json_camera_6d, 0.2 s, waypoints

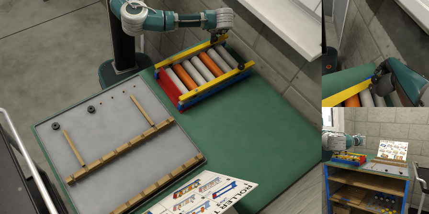R 230 -308 1254, -5 51 86, 28 -82 50, 19, tips 15 23 125, 15 71 125, 6 43 75, -10 40 66, -21 39 60. Base. Camera 1013, 5 -51 -86
{"arm": {"position": [0.230, -0.308, 1.254], "rotation": [-0.959, -0.266, 0.097, 0.278, -0.818, 0.504], "gripper": 0.019, "thumb": [0.015, 0.023, 0.125], "index": [0.015, 0.071, 0.125], "middle": [0.006, 0.043, 0.075], "ring": [-0.010, 0.040, 0.066], "little": [-0.021, 0.039, 0.060]}, "base": [0.000, 0.000, 0.000]}

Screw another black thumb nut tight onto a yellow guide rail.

{"arm": {"position": [0.238, -0.305, 1.255], "rotation": [-0.956, -0.276, 0.101, 0.289, -0.814, 0.505], "gripper": 0.000, "thumb": [0.015, 0.031, 0.124], "index": [0.016, 0.063, 0.125], "middle": [0.006, 0.043, 0.075], "ring": [-0.010, 0.040, 0.065], "little": [-0.021, 0.039, 0.060]}, "base": [0.000, 0.000, 0.000]}
